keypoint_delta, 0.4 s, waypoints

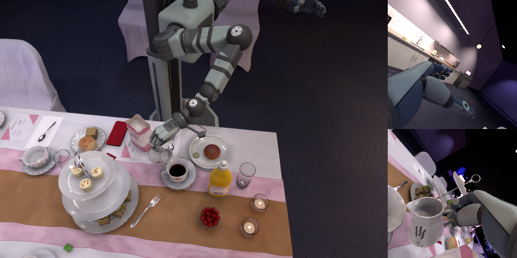R -124 726 467, -51 83 -21, -59 -52 -62, 0, tips 14 44 101, 21 40 104, 7 44 104, -10 36 102. L 446 451 920, -24 -6 -97, -96 18 22, 81, tips 13 10 103, 18 -89 104, 3 -89 105, -11 -90 102. Camera 867, 1 80 61, 100 -1 0

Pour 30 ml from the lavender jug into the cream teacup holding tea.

R506504485492498520492500518t502529477i495490495m498490495r499501500 L500500500500500500500499500
